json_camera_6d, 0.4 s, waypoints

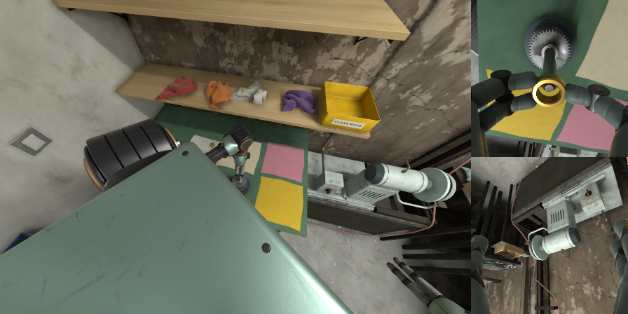R 491 345 404, 42 12 90, -66 -64 40, 126, tips 0 -75 146, 12 74 147, -12 74 147. L 21 56 777, 0 54 84, 7 -84 54, 24, tips 0 22 129, 12 -19 131, -12 -19 131. Base. Head 49 57. Camera 1689, 0 -54 -84
{"right": {"position": [0.491, 0.345, 0.404], "rotation": [-0.621, 0.762, 0.185, -0.663, -0.636, 0.396], "gripper": 0.126, "thumb": [0.000, -0.075, 0.146], "index": [0.012, 0.074, 0.147], "middle": [-0.012, 0.074, 0.147]}, "left": {"position": [0.021, 0.056, 0.777], "rotation": [-0.998, -0.057, 0.036, 0.067, -0.837, 0.542], "gripper": 0.024, "thumb": [0.000, 0.022, 0.129], "index": [0.012, -0.019, 0.131], "middle": [-0.012, -0.019, 0.131]}, "base": [0.000, 0.000, 0.000], "head": [0.848, 1.001]}

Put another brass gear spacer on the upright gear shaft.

{"right": {"position": [0.491, 0.345, 0.405], "rotation": [-0.623, 0.761, 0.184, -0.660, -0.637, 0.399], "gripper": 0.126, "thumb": [0.000, -0.075, 0.146], "index": [0.012, 0.074, 0.147], "middle": [-0.012, 0.074, 0.147]}, "left": {"position": [0.022, 0.066, 0.792], "rotation": [-0.998, -0.055, 0.035, 0.065, -0.839, 0.540], "gripper": 0.009, "thumb": [0.000, 0.017, 0.128], "index": [0.012, -0.014, 0.129], "middle": [-0.012, -0.015, 0.129]}, "base": [0.000, 0.000, 0.000], "head": [0.847, 1.001]}
